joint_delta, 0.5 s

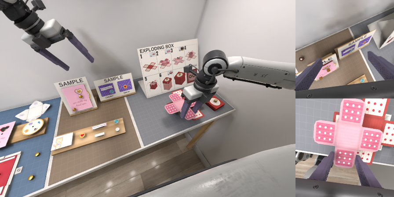R joints 79 69 -83 123 -94 89 47, 372 -291 98, 0 1 -100, 11 -99 -1, 59. L joints 108 20 -109 41 -55 78 7, 673 164 263, 19 -33 -93, -22 -93 28, 128. Torso joints 359. Base. Head -16 48. Camera 146 -22 525, 64 -18 -74, -28 -96 0

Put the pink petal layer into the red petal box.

R500539492413499483375496 L501499500498500502500500 T499
